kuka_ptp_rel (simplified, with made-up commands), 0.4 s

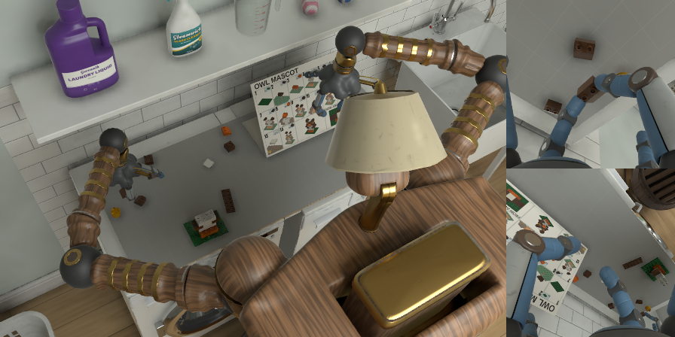R joints 71 101 -78 125 106 -94 -34, 529 -323 383, 0 0 -100, 0 100 0, 44, tips 0 -32 179, 146 0 158, 0 32 179, -146 0 158. L joints 51 72 -91 88 71 -87 36, 740 331 87, 2 1 -100, -100 2 -2, 25, tips 0 21 177, 129 0 171, 0 -24 178, -124 0 173. Torso joints 408. Base. Camera -270 503 1674, 46 -31 -83, -50 -87 5

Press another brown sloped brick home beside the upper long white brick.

R: GRIP(43.5)
L: PTP_REL {A1 4.18, A2 -0.75, A3 -2.32, A4 17.56, A5 -0.92, A6 -3.85, A7 12.73}
L: GRIP(10.2)
L: SET_index({index_x -5.3, index_y 0.0, index_z 2.7})
L: SET_ring({ring_x 6.0, ring_y 0.0, ring_z 3.1})
